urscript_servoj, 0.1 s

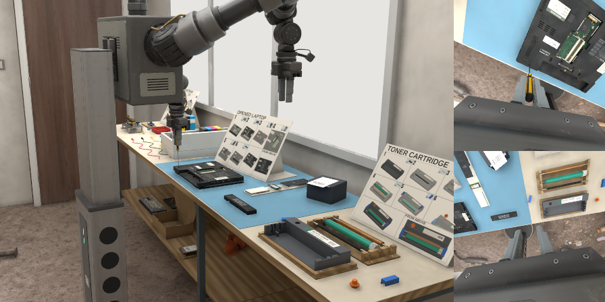R joints 128 40 -124 123 -69 20 -12, 449 -290 1242, 0 0 -100, 0 -100 0, 30. L joints 77 65 -114 115 -58 -19 -34, 361 424 957, 0 0 -100, 18 -98 0, 14. Torso joints 932. Base. Camera -498 -1609 1457, 47 85 -24, 88 -48 0
servoj([2.2363, 0.6993, -2.1586, 2.1446, -1.1960, 0.3454, -0.2040]) # right
rq_move(186) # right
servoj([1.3412, 1.1371, -1.9909, 2.0041, -1.0176, -0.3391, -0.5953]) # left
rq_move(224) # left
set_torso([0.932])
set_base([0.000, 0.000, 0.0000])

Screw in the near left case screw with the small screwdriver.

servoj([2.2366, 0.6988, -2.1585, 2.1433, -1.1963, 0.3462, -0.2048]) # right
servoj([1.3253, 1.1272, -1.9611, 1.9930, -1.0419, -0.3333, -0.0572]) # left
rq_move(255) # left
set_base([0.000, 0.000, -0.0002])
